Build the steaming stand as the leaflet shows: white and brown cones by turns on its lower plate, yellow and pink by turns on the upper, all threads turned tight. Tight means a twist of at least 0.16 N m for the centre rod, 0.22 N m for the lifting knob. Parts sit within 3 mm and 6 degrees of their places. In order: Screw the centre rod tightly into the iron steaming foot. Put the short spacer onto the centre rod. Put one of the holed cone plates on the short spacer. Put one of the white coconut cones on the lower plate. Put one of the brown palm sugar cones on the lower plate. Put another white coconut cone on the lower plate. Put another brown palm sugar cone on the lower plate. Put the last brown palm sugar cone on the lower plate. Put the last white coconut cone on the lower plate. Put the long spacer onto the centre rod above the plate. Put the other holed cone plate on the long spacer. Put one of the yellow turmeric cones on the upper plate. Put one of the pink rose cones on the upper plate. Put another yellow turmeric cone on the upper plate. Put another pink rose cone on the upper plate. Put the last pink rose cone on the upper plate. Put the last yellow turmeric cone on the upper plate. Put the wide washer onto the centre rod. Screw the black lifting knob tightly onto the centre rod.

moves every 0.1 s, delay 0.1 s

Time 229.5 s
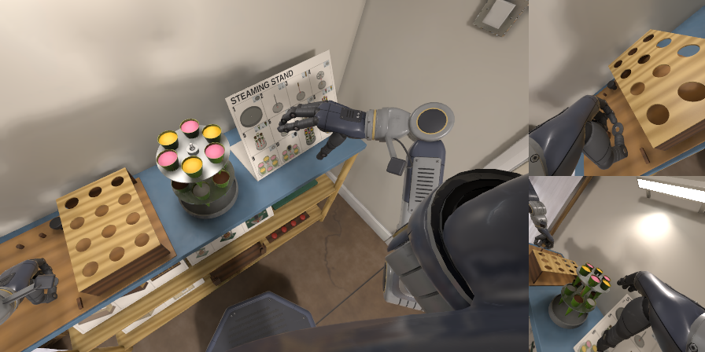C557 R522605341445582517422443525096t515488623i521606624m504606625r487607622l472604602e572627271 L375656276500600500555500416010t518471607i518437608m507455563r490458556l478458551e383562187

L535472533500512500500e485481534
L537475535500512500500e485484540
L537477535500512500500e487487541
L537478535500512500500e489487543
L537478535500512500500e492486546
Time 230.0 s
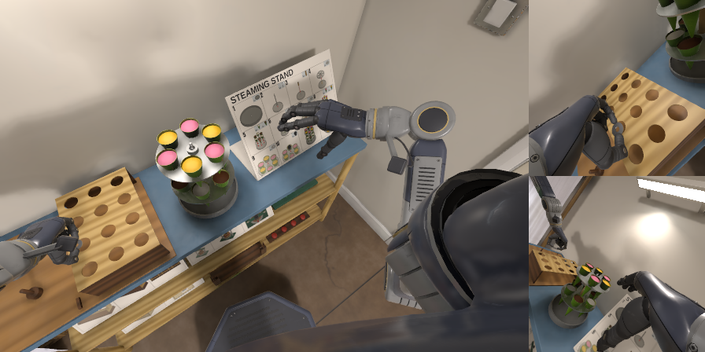C557 R522604341445582517422443525096t515488623i521606624m504606625r487607622l472604602e572626271 L394640294500600500536500407010t518471607i518437608m507455563r490458556l478458551e376552205

L538478535500512499500e496484548
L538477535501512499500e500484547
L538477535501512500500
L537478535500512500500
L537478535500512500500e506498540
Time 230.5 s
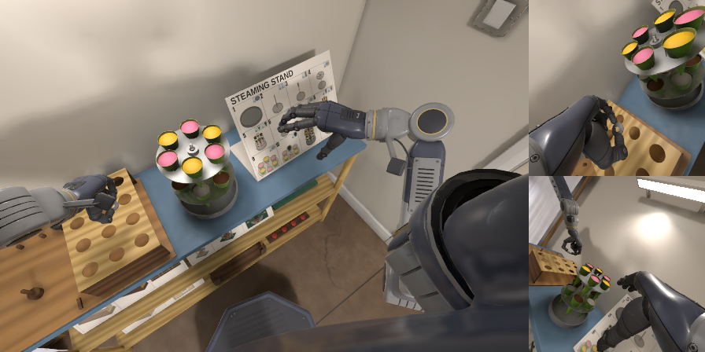C557 R522605341445582517422443525096t515488623i521606624m504606625r487607622l472604602e571627270 L414628313500600500514500401010t518471607i518437608m507455563r490458556l478458551e374544230

L537477535501513500500e509501539
L537477534501512500500
L537477534501512500500
L537478534500512499500
L537479535500512499500e520494537
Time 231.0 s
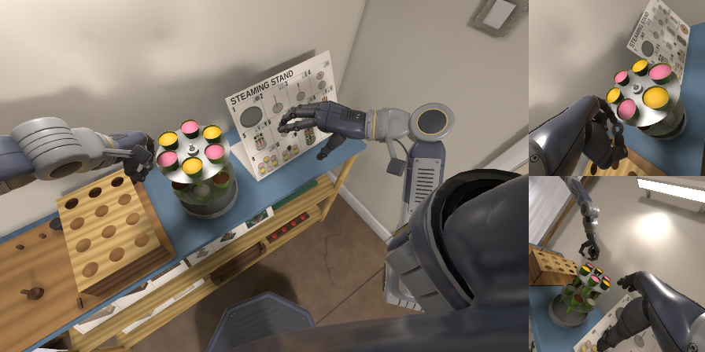C557 R522605341445582517422443525096t515488623i521606624m504606625r487607622l472604602e571627270 L435616333500600500491500400010t518471607i518437608m507455563r490458556l478458551e380541253

L536483534501512500500
L534490532501511500500
L523507521500507500500
L511520509501504500500
L503517502e503509506
